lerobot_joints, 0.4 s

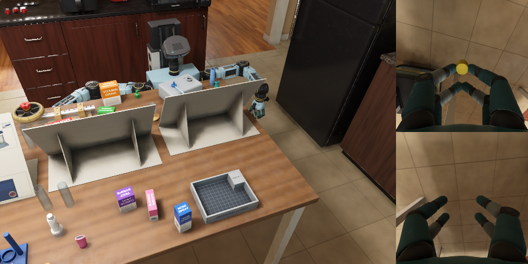R joints 87 119 -88 67 -88 90 46, 127 -746 501, 0 0 -100, 13 99 0, 50, tips 19 -33 131, 19 33 131, -19 33 131, -19 -33 131. L joints 91 101 -85 114 -88 94 24, 348 467 523, 1 0 -100, 98 19 0, 16, tips 19 16 130, 19 -16 131, -19 -5 127, -19 6 127. Torso joints 227. Base. Camera 1576 -543 1731, -68 32 -66, 40 91 3
{"right_j1.pos": 87.0, "right_j2.pos": 119.1, "right_j3.pos": -88.1, "right_j4.pos": 67.3, "right_j5.pos": -88.5, "right_j6.pos": 89.9, "right_j7.pos": 45.5, "right_grip.pos": 45, "right_thumb_x.pos": 18.6, "right_thumb_y.pos": -33.1, "right_thumb_z.pos": 130.8, "right_index_x.pos": 18.6, "right_index_y.pos": 33.0, "right_index_z.pos": 131.1, "right_middle_x.pos": -18.6, "right_middle_y.pos": 33.0, "right_middle_z.pos": 131.1, "right_ring_x.pos": -18.6, "right_ring_y.pos": -33.0, "right_ring_z.pos": 131.1, "left_j1.pos": 90.5, "left_j2.pos": 101.1, "left_j3.pos": -85.3, "left_j4.pos": 114.3, "left_j5.pos": -87.8, "left_j6.pos": 94.3, "left_j7.pos": 24.1, "left_grip.pos": 14, "left_thumb_x.pos": 18.6, "left_thumb_y.pos": 16.1, "left_thumb_z.pos": 130.2, "left_index_x.pos": 18.6, "left_index_y.pos": -16.0, "left_index_z.pos": 130.7, "left_middle_x.pos": -18.6, "left_middle_y.pos": -5.3, "left_middle_z.pos": 126.9, "left_ring_x.pos": -18.6, "left_ring_y.pos": 6.4, "left_ring_z.pos": 127.0, "t1.pos": 226.8, "forward.pos": 0.0, "left.pos": 0.0, "turn_left.pos": 0.0}

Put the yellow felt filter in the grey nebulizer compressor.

{"right_j1.pos": 86.6, "right_j2.pos": 119.2, "right_j3.pos": -87.3, "right_j4.pos": 67.2, "right_j5.pos": -88.4, "right_j6.pos": 90.4, "right_j7.pos": 45.5, "right_grip.pos": 45, "right_thumb_x.pos": 18.6, "right_thumb_y.pos": -33.3, "right_thumb_z.pos": 130.8, "right_index_x.pos": 18.6, "right_index_y.pos": 33.3, "right_index_z.pos": 131.1, "right_middle_x.pos": -18.6, "right_middle_y.pos": 33.3, "right_middle_z.pos": 131.1, "right_ring_x.pos": -18.6, "right_ring_y.pos": -33.3, "right_ring_z.pos": 131.1, "left_j1.pos": 90.4, "left_j2.pos": 101.1, "left_j3.pos": -84.6, "left_j4.pos": 114.2, "left_j5.pos": -87.5, "left_j6.pos": 94.9, "left_j7.pos": 24.0, "left_grip.pos": 1, "left_thumb_x.pos": 18.6, "left_thumb_y.pos": 3.6, "left_thumb_z.pos": 125.4, "left_index_x.pos": 18.6, "left_index_y.pos": 3.8, "left_index_z.pos": 122.5, "left_middle_x.pos": -18.6, "left_middle_y.pos": 2.2, "left_middle_z.pos": 123.0, "left_ring_x.pos": -18.6, "left_ring_y.pos": -1.2, "left_ring_z.pos": 123.3, "t1.pos": 270.8, "forward.pos": 0.0, "left.pos": 0.1, "turn_left.pos": 0.0}
